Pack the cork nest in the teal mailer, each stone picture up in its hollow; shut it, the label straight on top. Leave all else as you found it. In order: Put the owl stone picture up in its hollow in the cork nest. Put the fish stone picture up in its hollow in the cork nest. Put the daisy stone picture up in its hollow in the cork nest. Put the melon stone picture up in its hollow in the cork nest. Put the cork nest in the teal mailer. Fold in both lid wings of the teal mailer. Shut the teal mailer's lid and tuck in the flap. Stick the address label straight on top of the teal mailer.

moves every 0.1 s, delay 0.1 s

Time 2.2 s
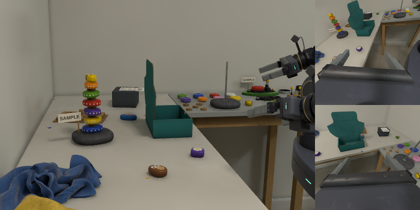C513 R595555608409537518515490598110e659486537 L568566488451536579587528541110e645483436

hold
R500498500 L500498500
R500494500e500494500 L500494500e500494500
R500488500e500487501 L500488500e499487500
R500482500e500481501 L500482501e499481500
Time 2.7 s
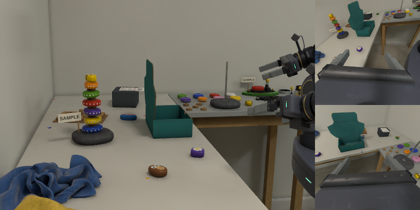C513 R595553608409537518515490598110e659485537 L568564488451536579587528541110e646483437

R500478500e500480498 L500477501e503480501
R500473500e500481495 L500473500e509480502
R500475500e500480496 L500475500e506480501
R501479501e500479500 L501479500e500479500
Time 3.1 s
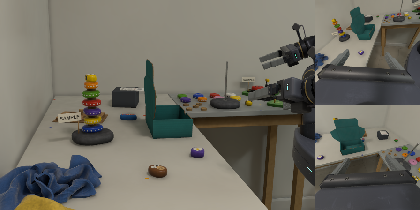C513 R595543608409537518515490598110e659477535 L568554488451536579587528541110e648474437

R500480501e500478502 L500480500e499479500
R500478500e500479500 L500478500e500479500
R500478500e500479499 L500478500e500479500
R500480500e500479501 L500480500e499479500
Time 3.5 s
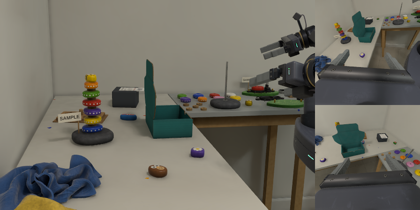C513 R595534608409537518515490598110e659468535 L568545488451536579587528541110e648466437

R500481501e500480501 L500480501e499480500
R500481500e500479501 L500480501e499479500
R500478500e500479500 L500478500e500479500
R500479500e500479500 L500480500e499479499
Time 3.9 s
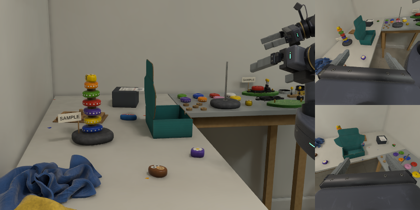C513 R595526608409537518515490598110e659459535 L568536488451536579587528541110e648457437

R500479500e500479500 L500479500e500479500
R500479500e500479500 L500479500e500479500
R500479501e500479500 L500479500e500479500
R500480501e501479501 L500480500e499479500
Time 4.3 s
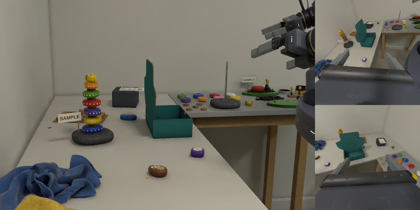C513 R595517608409537518515490598110e659451535 L568527488451536579587528541110e648448437

R500484500e501479504 L500484501e494479499
R500489500e500480507 L500489501e491482497
Re500489505 Le494490498
L500499500
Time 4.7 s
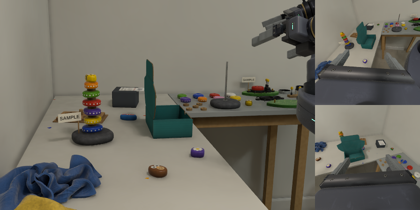C513 R595511608409537518515490598110e659442537 L568521488451536579587528541110e646439437

hold
hold
hold
B500501501
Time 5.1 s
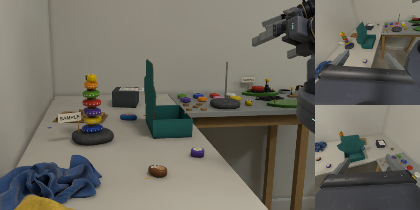C513 R595511608409537518515490598110e659441537 L568521488451536579587528541110e645439437

B500509509
B500524524
B500540538
B500548546
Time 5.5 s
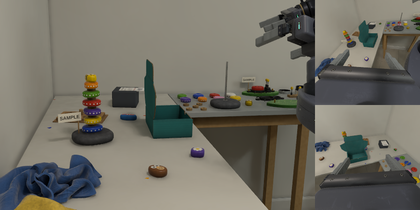C513 R591511600408537513511491599110e658441533 L569521479447537577585529545110e647439432

B500547546
B500539539
L501499503 B500524524
hold
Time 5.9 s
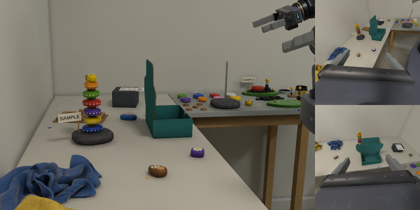C513 R580510572407537502499490599110e655441515 L573521449438536570579528555110e657439414

hold
hold
hold
hold
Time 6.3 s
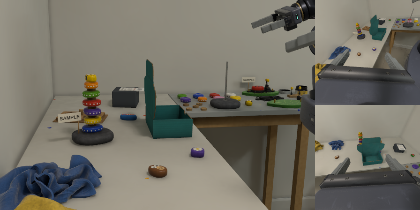C513 R580511572407537502498490600110e655441513 L574521449438537569578528555110e659439412

hold
hold
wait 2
R499500501
R498501503500500499500
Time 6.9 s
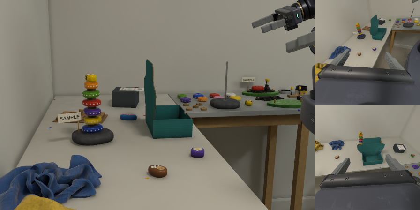C513 R580511572407537502498490600110e655441513 L574521449438536569578528555110e659439412

R496502506e502498510
R494503508501499498500e504498516
R492505510501499498500e503497520
R489506512501499497500e501497523
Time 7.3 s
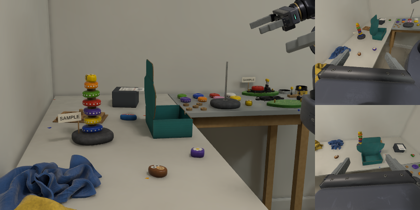C513 R578512574408538501497490599110e656440517 L574521449438536570578528555110e659439412

R486507513502498496500e500497527
R483508514503498496500e498496530
R479510514503497496500e495497534
R475512513503497495500e492498536
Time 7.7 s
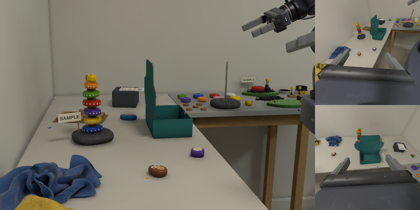C513 R572515579410543500494487599110e656439529 L574521449438536570578528555110e659439412

R471513511504497494500e489498536
R467513509505496494500e484498537
R462514506506495493500e479499537
R457516502508495493500e473500536
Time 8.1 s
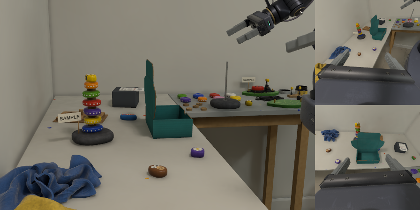C513 R560520584414550498487483598110e651438544 L574521449438536570578528555110e659439412

R453516497509494493500e468501532
R451516491510493493500e462502528
R449514484510493494500e459503521
R446514475512492494500
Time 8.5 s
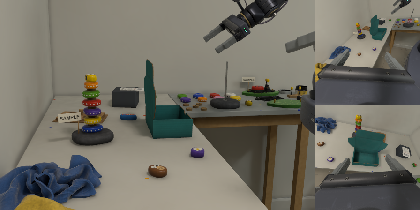C513 R541527584420560497476473593110e637438558 L574521449438536569578528555110e659439412

R446512467513492494500
R446510459514491495500e450503498
R449507451515491496500e450503488
R452505442517490497500e452503479
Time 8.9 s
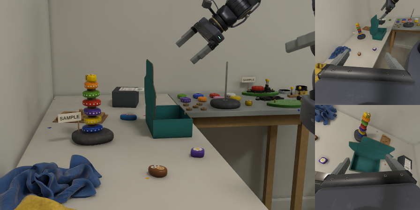C513 R517533571426567499462460583110e616440562 L574521449438536569578528555110e659439412

R457503436517491499500e456505472
R462501428516492499500e459506463
R464497425513498501500e461507456
R468497431504509503500e463511455
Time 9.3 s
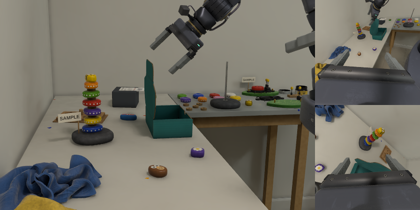C513 R498535544428569506450443565110e597442550 L574521449438537569578528555110e659439412

R470500437492521506500e463516458
R477505449484529507500e466519466
R484509456480532507500e468522472
R492513462479532506500e472522476
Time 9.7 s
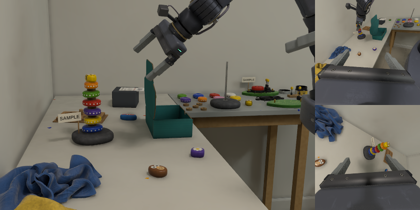C513 R485536517428566520473446579110e581448533 L574521449438536569578528555110e659439412

R498516464479531505500e474523477
R503518466481530504500e477523479
R508519469482529503500e479524481
R512520471484527502500e481523483
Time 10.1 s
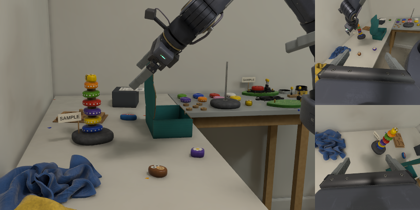C513 R483543501435569533517471594110e570457523 L574521449438536569578528555110e659439412

R514520474486525501500e484522484
R515519477488524500500e486521485
R516517480490522500500e488520487
R516514484492519499500e490517490
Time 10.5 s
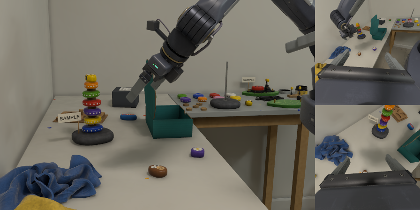C513 R488552489448576540553491585110e563467516 L574521449438536569578528555110e659439412

R515513486493517499500e492515492
R513510490494514499500e494512493
R511509492496511499500e495511495
R509506494498508500500e496509496
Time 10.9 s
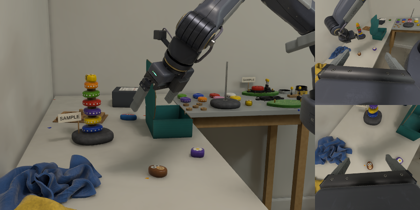C513 R494557483460581544572499569110e560473513 L574521449438536569578528555110e659439412

R506503497498504500500
R503500499499502500500
R501499501
hold
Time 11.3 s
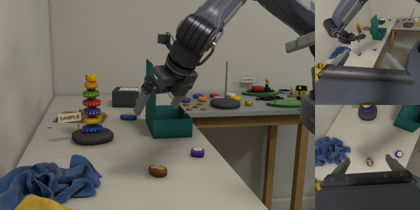C513 R496559481464582545578500563110e558475512 L574521449438536570578528555110e659439412

hold
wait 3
R501498501
hold
hold
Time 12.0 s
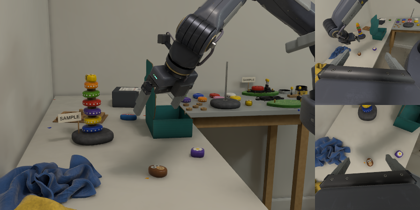C513 R496559481464582545578500563110e558475512 L574521449438536570578528555110e659439412

hold
R502513501500496500460
R502527502500491500500
R502540503500488500500
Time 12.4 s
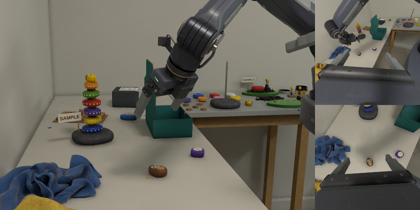C513 R497563481462582543575500566110e558475512 L574521449438536570578528555110e659439412

R502543502500487500500
R502544502500487500500
R502540501499488500500
R502534501
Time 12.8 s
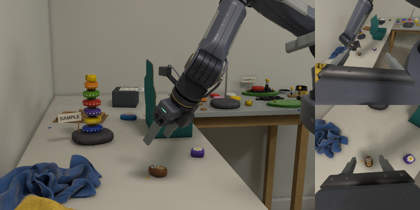C513 R497581482455582536562500579070e555481512 L574521449438536570578528555110e659439412

R501525501500498500500
R501513500
R501505500
hold
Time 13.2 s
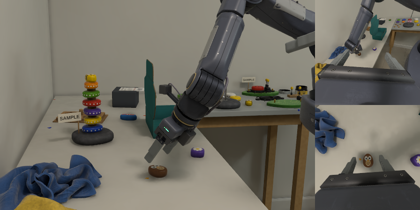C513 R497590482454582534559500581070e553487510 L574521449438536570578528555110e659439412

hold
hold
R500509501500500500490
R500518501500501500500
R500521502
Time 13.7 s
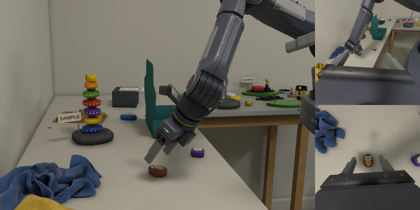C513 R497592482454582534558500581070e552488510 L574521449438536570578528555110e659439412

R501517501
R501510500
R501504500
hold
